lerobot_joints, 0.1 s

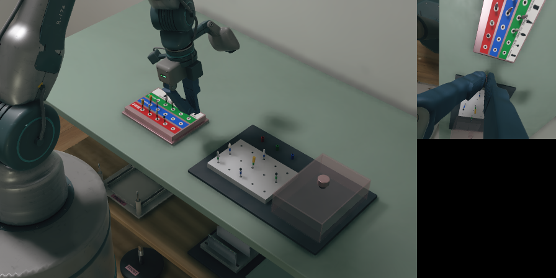R joints -2 29 123 -20 25 114, 492 -20 102, 7 -14 -99, 99 -8 8, 4. Torso joints 202. Camera -487 -834 1081, 60 47 -64, 62 -78 1
{"j1.pos": -1.8, "j2.pos": 29.4, "j3.pos": 123.2, "j4.pos": -19.6, "j5.pos": 24.7, "j6.pos": 114.3, "grip.pos": 5, "t1.pos": 202.4}

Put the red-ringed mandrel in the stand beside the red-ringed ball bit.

{"j1.pos": -6.0, "j2.pos": 29.9, "j3.pos": 123.8, "j4.pos": -18.3, "j5.pos": 24.1, "j6.pos": 117.4, "grip.pos": 0, "t1.pos": 202.4}
